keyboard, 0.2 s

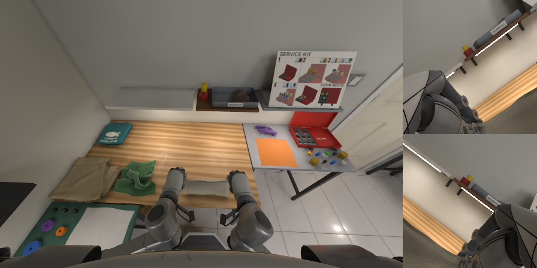R 132 592 253, -2 87 49, -2 -49 87, 0, tips 17 44 134, 25 53 135, 5 51 135, -11 51 131. L -85 592 266, 4 87 48, -7 49 -87, 0, tips 17 -42 135, 25 -52 135, 7 -54 137, -11 -51 132. Base. Head 0 48. Camera 836, 0 74 67, 100 0 0

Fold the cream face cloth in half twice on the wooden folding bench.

R> d1 f8 w13 k1 L> d1 f8 w13 k1 thumb 0 0 -1
